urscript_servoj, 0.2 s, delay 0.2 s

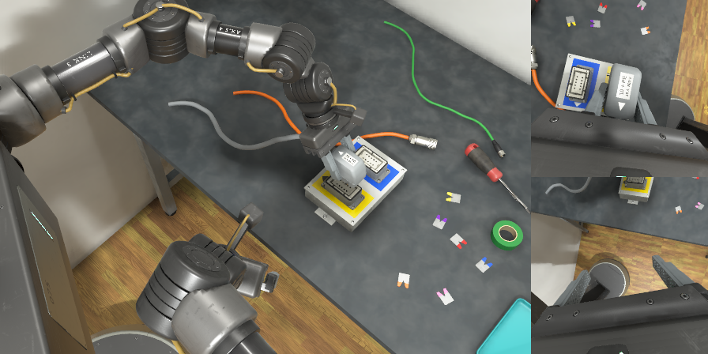R joints 114 29 -73 141 -78 13 -16, 386 -90 327, 24 35 -91, 75 -66 -6, 110. L joints 89 21 -94 66 -58 12 -109, 689 103 136, 19 -47 -86, -92 -39 0, 43. Torso joints 722. Camera 314 -449 1183, 18 49 -86, 92 -40 -4
servoj([1.9970, 0.5018, -1.2736, 2.4681, -1.3577, 0.2320, -0.2872]) # right
rq_move(0) # right
servoj([1.5565, 0.3639, -1.6364, 1.1449, -1.0057, 0.2100, -1.9017]) # left
rq_move(156) # left
set_torso([0.722])

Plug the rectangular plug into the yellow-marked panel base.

servoj([1.9972, 0.5018, -1.2734, 2.4691, -1.3575, 0.2319, -0.2861]) # right
servoj([1.5230, 0.3611, -1.6466, 1.1358, -0.9768, 0.1946, -1.9169]) # left
rq_move(190) # left
